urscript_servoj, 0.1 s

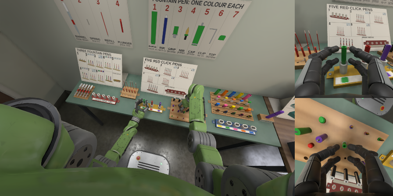R joints -1 5 34 52 144 111 32, 536 -190 33, 0 0 -100, -39 92 0, 18, tips 18 -17 147, 18 17 146, -18 17 147, -18 -17 146. L joints -7 -20 13 63 -12 38 82, 519 136 55, 99 -15 -2, -15 -99 0, 25, tips 18 21 147, 18 -20 147, -18 -21 147, -18 20 147. Torso joints 802. Base. Camera 100 14 835, 51 11 -86, 22 -98 0
servoj([-0.0183, 0.0909, 0.5971, 0.9026, 2.5090, 1.9428, 0.5580]) # right
rq_move(218) # right
set_thumb([0.018, -0.017, 0.147]) # right
set_index([0.018, 0.017, 0.146]) # right
set_middle([-0.018, 0.017, 0.147]) # right
set_ring([-0.018, -0.017, 0.146]) # right
servoj([-0.1267, -0.3480, 0.2217, 1.1063, -0.2103, 0.6639, 1.4336]) # left
rq_move(205) # left
set_thumb([0.018, 0.021, 0.147]) # left
set_index([0.018, -0.020, 0.147]) # left
set_middle([-0.018, -0.021, 0.147]) # left
set_ring([-0.018, 0.020, 0.147]) # left
set_torso([0.802])
set_base([0.000, 0.000, 0.0000])

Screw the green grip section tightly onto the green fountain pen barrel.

servoj([-0.0214, 0.1048, 0.5634, 0.8911, 2.5289, 1.8942, 0.5900]) # right
servoj([-0.1271, -0.3482, 0.2214, 1.1064, -0.2097, 0.6653, 1.4324]) # left
rq_move(204) # left
set_thumb([0.018, 0.021, 0.146]) # left
set_base([0.000, 0.000, -0.0001])
